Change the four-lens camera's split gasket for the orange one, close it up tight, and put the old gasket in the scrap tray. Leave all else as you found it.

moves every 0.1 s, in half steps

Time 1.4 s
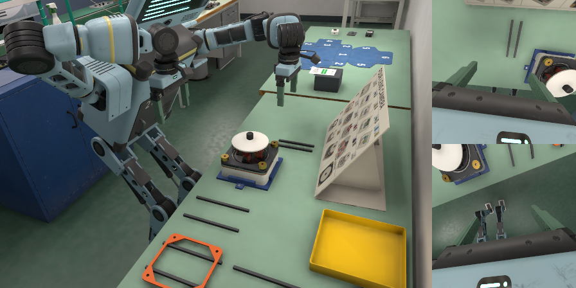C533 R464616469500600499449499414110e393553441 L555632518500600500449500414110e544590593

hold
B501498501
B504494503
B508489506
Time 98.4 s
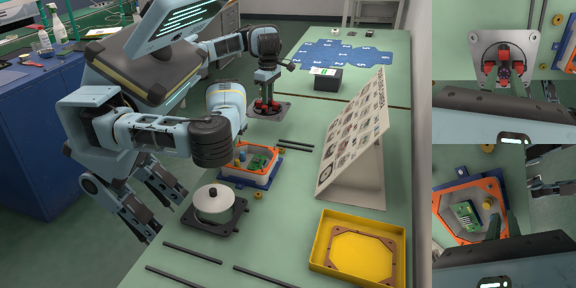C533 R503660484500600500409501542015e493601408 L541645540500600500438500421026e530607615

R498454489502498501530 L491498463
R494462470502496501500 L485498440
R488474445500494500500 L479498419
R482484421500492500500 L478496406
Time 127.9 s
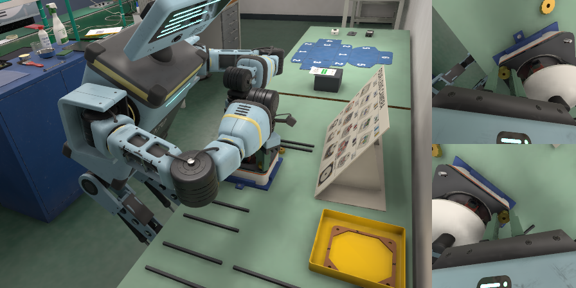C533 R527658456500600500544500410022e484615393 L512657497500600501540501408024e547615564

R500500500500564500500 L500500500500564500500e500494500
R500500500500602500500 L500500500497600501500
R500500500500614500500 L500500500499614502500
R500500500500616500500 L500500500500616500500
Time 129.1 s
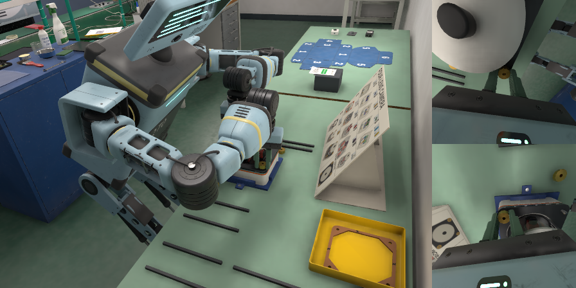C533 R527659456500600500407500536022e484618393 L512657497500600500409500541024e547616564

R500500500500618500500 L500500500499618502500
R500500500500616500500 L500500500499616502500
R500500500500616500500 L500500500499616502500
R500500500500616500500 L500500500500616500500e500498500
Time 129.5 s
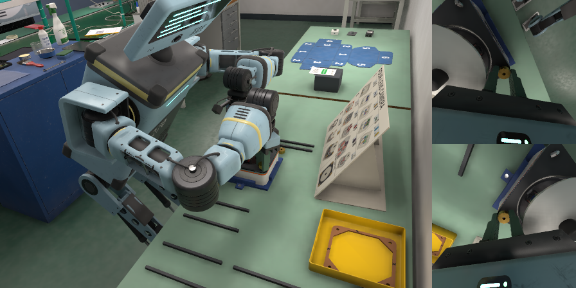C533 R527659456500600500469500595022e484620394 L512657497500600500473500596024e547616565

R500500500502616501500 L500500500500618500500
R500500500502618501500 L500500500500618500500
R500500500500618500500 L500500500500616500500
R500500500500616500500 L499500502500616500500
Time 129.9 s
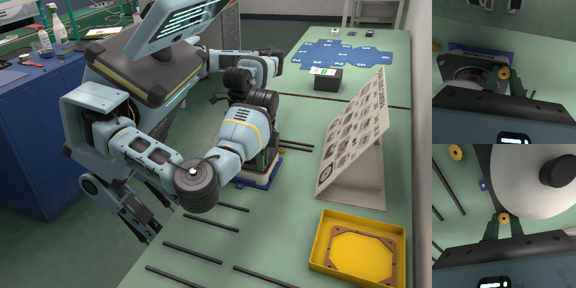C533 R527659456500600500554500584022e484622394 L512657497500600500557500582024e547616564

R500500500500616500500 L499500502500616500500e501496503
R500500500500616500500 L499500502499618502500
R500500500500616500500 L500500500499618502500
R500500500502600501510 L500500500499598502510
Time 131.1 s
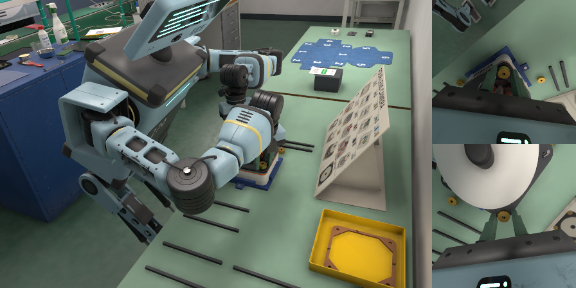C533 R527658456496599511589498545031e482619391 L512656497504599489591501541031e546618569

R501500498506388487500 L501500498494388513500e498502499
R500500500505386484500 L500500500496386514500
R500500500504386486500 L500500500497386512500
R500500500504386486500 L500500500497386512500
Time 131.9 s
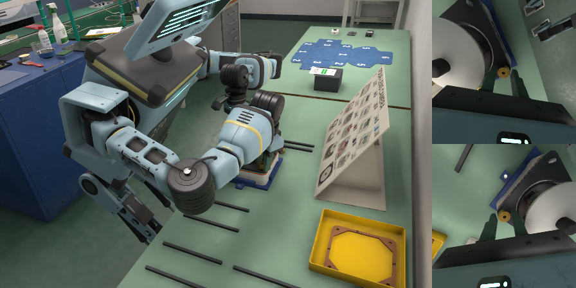C533 R527658456496599511442489581031e482619391 L512656497504599489446512584031e546621569

R498500499506388487500 L500500500497388512500
R500500500504386486500 L500500500496388514500
R500500500504386486500 L500500500494386513500
R500500500506388487500 L500500500497386512500
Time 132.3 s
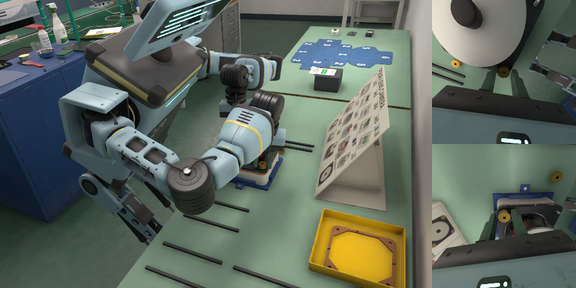C533 R527658456496599511401495509031e482619391 L512656497504599488401506513031e546623568

R500500500506388487500 L500500500497388512500
R500500500504386486500e498494499 L500500500496388514500e499504502
R500500500504386486500 L500500500494386513500
R500500500502388487496 L500502500500386512497e502496497
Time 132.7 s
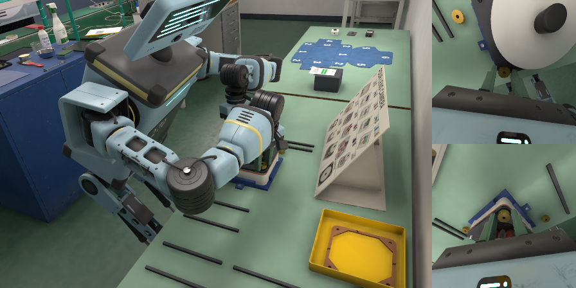C533 R527658456496599511428505431031e482619391 L512656497504599488425496434031e545624568

R500504500492390487500 L498506499510390514500e507454486
R500506500481400485500 L500506500520400513500e510434481
R500504500485438490500 L502504501516438508500
R500502500 L500502500505478503500
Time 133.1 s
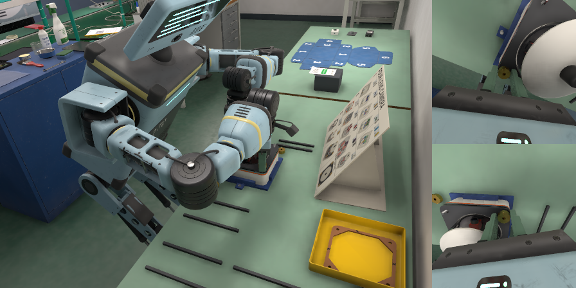C533 R527658456500600500488500401027e484617393 L512657497500600500483500401027e547615564

R500502500500496500500
hold
R499500502
hold
hold
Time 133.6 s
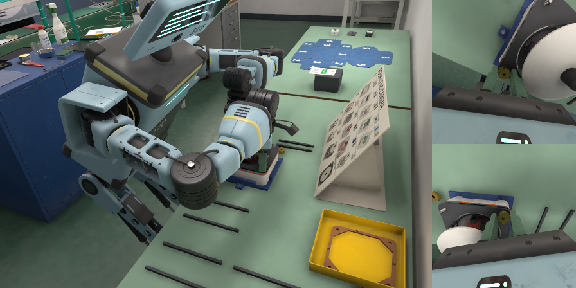C533 R527659456500600500489500401027e484617393 L512658497500600500484500401027e547616565

R500500500500500500473 L500500500500500500473
hold
R500500500
hold
R500500500500524500500 L500500500500524500500e500492500
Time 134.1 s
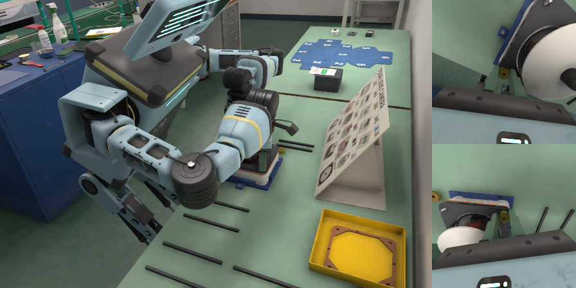C533 R527659456500600500489500401023e484617393 L512658497500600500484500401023e547616565

R500500500499566502500 L500500500500566500500
R500500500499596502500e501478498 L500500500500596500500
R500500500500606500500 L500500500500604500500
R500500500500606500500 L500500500500606500500
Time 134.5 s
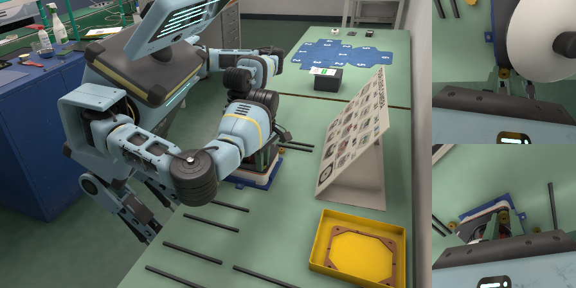C533 R527659456500600500433500426023e483614393 L512658497500600500430500429023e547615565

R500500500500606500500e500498500 L500500500500606500500
R500500500499606502500 L500500500500606500500
R500500500499606502500 L500500500500606500500
R500500500500606500500 L500500500499606502500
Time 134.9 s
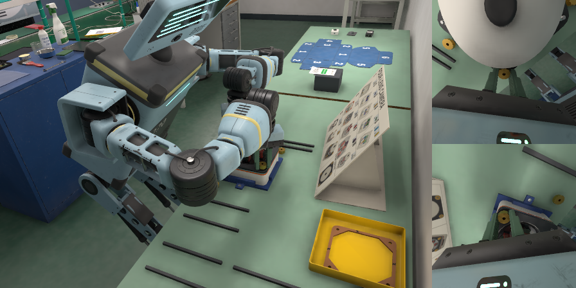C533 R527659456500600500400500496023e484615393 L512658497500600500400500501023e547616564

R500500500500606500500 L498500499499606502500e500496500
R500500500500606500500 L498500499500606500500
R500500500500606500500 L500500500500606500500
R500500500500606500500 L500500500500606500500
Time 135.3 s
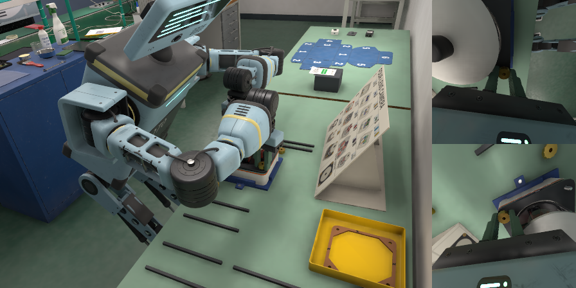C533 R527659456500600500427501569023e484616393 L512658497500600500431500572022e547616565

R500500500502606501500 L500500500500606500500
R500500500502606501500 L500500500500606500500
R500500500500606500500 L500500500500606500500e500496500
R500500500500606500500 L500500500500606500500
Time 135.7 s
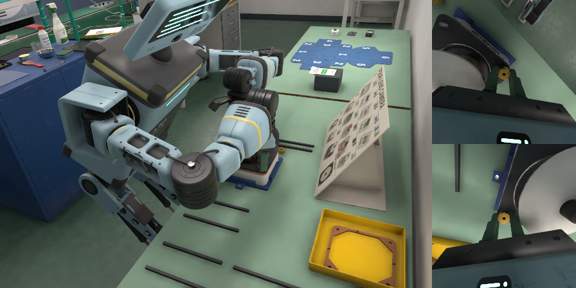C533 R527659456501600500499500600023e484617393 L512658497500600500504500600022e547616564

R500500500500606500500 L500500500499606502500
R500500500502606501500e499490497 L500500500499606502500
R500500500502606501500e499474494 L500500500500606500500
R500500500499582502500 L500500500500582500500
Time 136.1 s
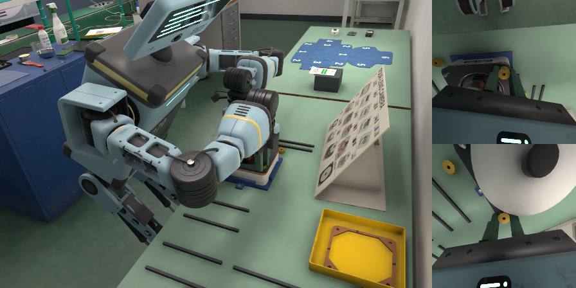C533 R527659456500600500570500571023e483615393 L512658497500600500574500568022e547616564

R500500500499542502500 L500500500500540500500
L498500499499512502500
hold
hold
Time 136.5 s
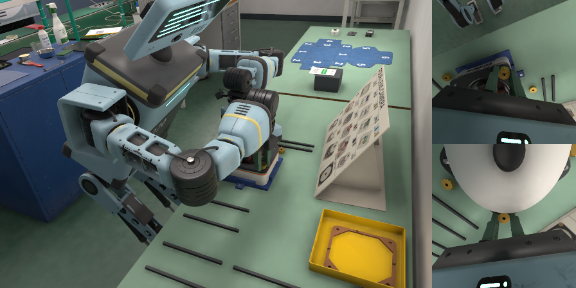C533 R527659456500600500581500558023e484614393 L512658497500600500584500554022e547616564

L498500499500530500500
L498500499500554500500
L498500499499542502500
L498500499499518502500
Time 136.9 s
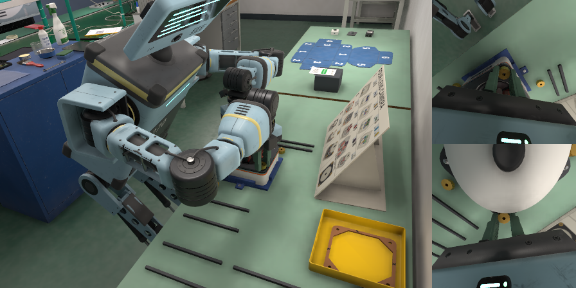C533 R527659456500600500581500558023e484614393 L512658497500600501595500532022e547617564

hold
hold
R502500501500502500510 L498500499500504500510
R502500501500502500504 L498500499500504500505
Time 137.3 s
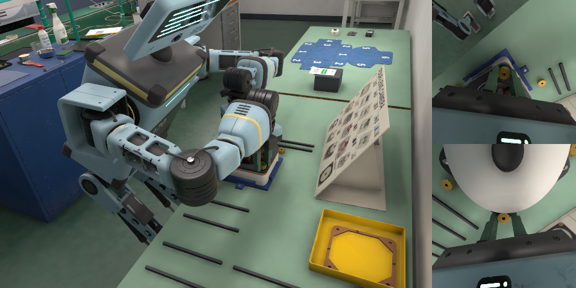C533 R527659456500600500582500558033e484614393 L512658497500600501595500530030e547617564

hold
hold
R501496498508500503500 L499496502492500497500
R501490498520500506500 L499490502480500494500
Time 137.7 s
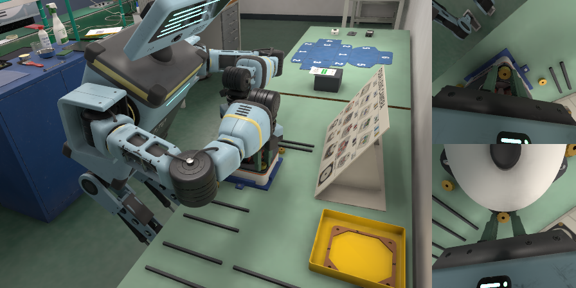C533 R527658456498600504582499557027e483615392 L512657497502600496596500529027e547617565

R500486500522500507500 L502486501478500493500
R499484502 L502486501
R500476500 L500480500
R500460500 L500468500
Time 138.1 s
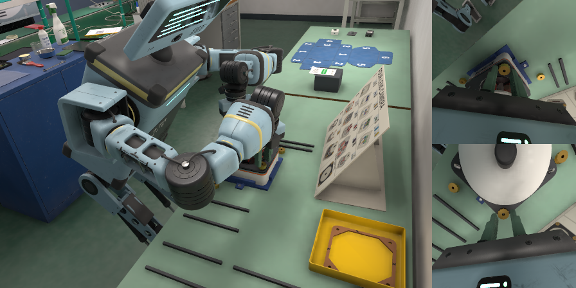C533 R527653456496599511582497557027e482615391 L512653497504599489596500529027e547616569

R498454499 L501458498e504466498
R497456501 L500454500
R490466501501486498513e498474496 L506456499499486502513
R476478501501458496500e490484489 L517466499499460504500
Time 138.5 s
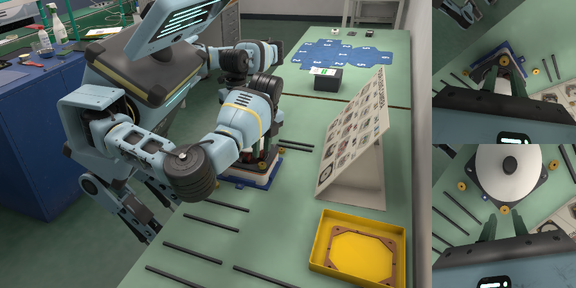C533 R525645456496599511577496564039e482610391 L513643497504599488593501537036e547609568

R457494500498430492500e485494483 L533478500502434508500
R441504499498406489500e478486476 L548492500502412511500
R429510499498394489500e474492474 L559502501502400511500
R422512499499390490500e475508476 L567510501502398508500
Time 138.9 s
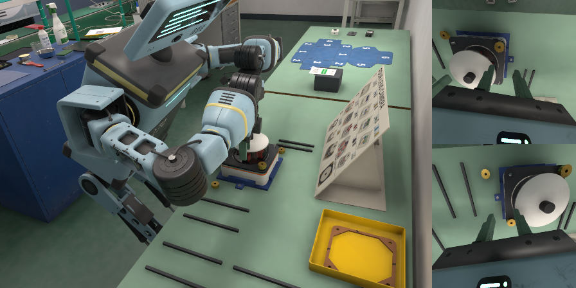C533 R512646456498600507516493599040e478608386 L524642497503600492549506587040e547607572

R422518499498388492500e475512476 L569516500502396508500
R423524500498390492500 L569520500502396508500
R430532502497390493500 L568524499503398507500
R438546500497388493500 L563534498503396507500
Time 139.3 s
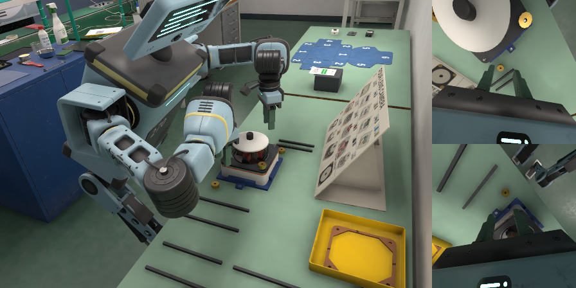C533 R496652456499600504436497577040e473612382 L539647497501600495473505596040e546608574

R453552498498388496500 L556542498502396504500
R471552497497390498500e491530496 L546550499502396504500e502518501
R487542498497402498500e497518501 L532550502502398504500
R496528499497420498500e501512503 L518544502503398502500
